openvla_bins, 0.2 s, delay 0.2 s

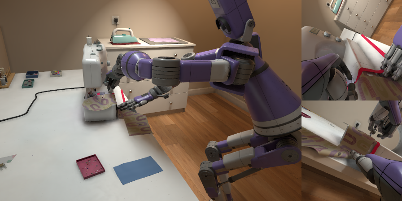R -77 82 1191, -30 92 25, -92 -21 -32, 29, tips 56 104 74, 26 141 100, 5 154 101, -17 146 97. L -218 -41 1108, -47 84 26, 27 42 -87, 3, tips 18 -34 107, 18 -60 108, 6 -43 74, -10 -40 66. Camera 1277, 4 -91 -42

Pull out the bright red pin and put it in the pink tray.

128 128 128 128 128 128 76 128 128 128 128 128 127 128 128 128 128 128 128 126 133 131 128 128 128 6 128 128 128 128 128 128 128 128 128 128 128 128
